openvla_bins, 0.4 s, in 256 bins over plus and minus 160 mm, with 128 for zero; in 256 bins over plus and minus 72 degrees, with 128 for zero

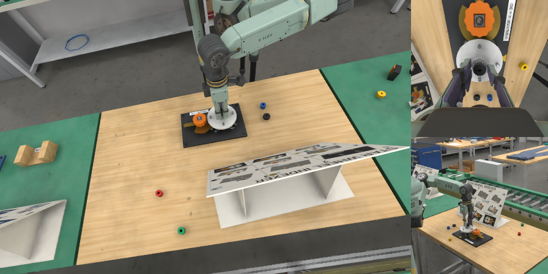R 57 -98 719, 15 48 86, -12 -86 50, 34. Base. Camera 674, -14 -48 -86

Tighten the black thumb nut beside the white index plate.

128 128 128 136 156 178 44 128 128 128
